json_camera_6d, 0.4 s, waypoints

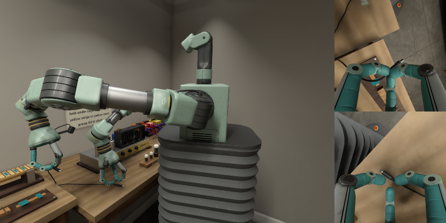R -230 322 814, 33 94 7, -91 29 31, 20, tips 0 -18 133, 16 9 132, -15 9 133. L -400 202 630, 30 95 2, 85 -26 -46, 1, tips 0 6 128, 8 -4 131, -9 -4 132. Base. Camera 482, 1 -98 -17
{"right": {"position": [-0.230, 0.322, 0.814], "rotation": [-0.267, 0.168, -0.949, -0.907, 0.290, 0.306], "gripper": 0.020, "thumb": [0.000, -0.018, 0.133], "index": [0.016, 0.009, 0.132], "middle": [-0.015, 0.009, 0.133]}, "left": {"position": [-0.400, 0.202, 0.630], "rotation": [0.435, -0.155, 0.887, 0.848, -0.262, -0.461], "gripper": 0.001, "thumb": [0.000, 0.006, 0.128], "index": [0.008, -0.004, 0.131], "middle": [-0.009, -0.004, 0.132]}, "base": [0.000, 0.000, 0.000]}

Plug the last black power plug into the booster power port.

{"right": {"position": [-0.227, 0.345, 0.816], "rotation": [-0.258, 0.167, -0.952, -0.909, 0.291, 0.297], "gripper": 0.020, "thumb": [0.000, -0.018, 0.133], "index": [0.015, 0.009, 0.132], "middle": [-0.015, 0.008, 0.132]}, "left": {"position": [-0.400, 0.201, 0.630], "rotation": [0.435, -0.153, 0.887, 0.848, -0.262, -0.461], "gripper": 0.000, "thumb": [0.000, 0.002, 0.126], "index": [-0.005, 0.003, 0.120], "middle": [0.005, 0.003, 0.120]}, "base": [0.000, 0.000, 0.000]}
